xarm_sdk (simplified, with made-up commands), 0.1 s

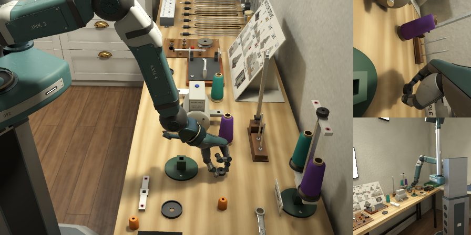R 541 354 30, 44 -17 -88, 35 94 0, 12, tips 15 28 124, 15 67 125, 6 44 66. Base. Camera 917 -400 848, -46 65 -60, 81 58 0
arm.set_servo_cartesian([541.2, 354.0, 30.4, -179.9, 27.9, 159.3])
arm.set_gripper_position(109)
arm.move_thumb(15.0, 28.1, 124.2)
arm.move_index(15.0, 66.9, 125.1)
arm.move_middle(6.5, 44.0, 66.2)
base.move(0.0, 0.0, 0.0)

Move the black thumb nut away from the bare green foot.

arm.set_servo_cartesian([540.8, 351.3, 30.2, -179.8, 28.0, 159.3])
arm.set_gripper_position(0)
arm.move_thumb(15.2, 32.4, 123.2)
arm.move_index(16.0, 63.9, 124.1)
arm.move_middle(6.4, 44.0, 66.2)
